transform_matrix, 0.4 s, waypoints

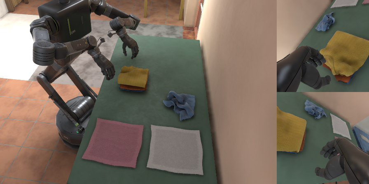R 392 -117 952, 0 0 -100, 100 0 0, 37, tips 15 21 125, 21 73 125, 4 73 125, -13 74 122, -28 76 110. L 391 126 953, 0 -1 -100, -100 -1 0, 38, tips 15 -20 124, 21 -73 125, 4 -74 125, -12 -74 122, -27 -76 109. Base. Camera 1126 -1007 1878, -37 63 -68, 85 52 2
right matrix: -0.004 1.000 -0.001 0.392 1.000 0.004 -0.002 -0.117 -0.002 -0.001 -1.000 0.952; gripper: 0.037; thumb: 0.015 0.021 0.125; index: 0.021 0.073 0.125; middle: 0.004 0.073 0.125; ring: -0.013 0.074 0.122; little: -0.028 0.076 0.110
left matrix: 0.006 -1.000 -0.002 0.391 -1.000 -0.006 -0.007 0.126 0.007 0.002 -1.000 0.953; gripper: 0.038; thumb: 0.015 -0.020 0.124; index: 0.021 -0.073 0.125; middle: 0.004 -0.074 0.125; ring: -0.012 -0.074 0.122; little: -0.027 -0.076 0.109
base: 0.000 0.000 0.000

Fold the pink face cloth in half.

right matrix: -0.004 1.000 -0.001 0.392 1.000 0.004 0.000 -0.119 0.000 -0.001 -1.000 0.952
left matrix: 0.006 -1.000 0.004 0.391 -1.000 -0.006 -0.001 0.123 0.001 -0.004 -1.000 0.953; thumb: 0.015 -0.019 0.124; middle: 0.003 -0.073 0.126
base: 0.018 -0.061 0.039
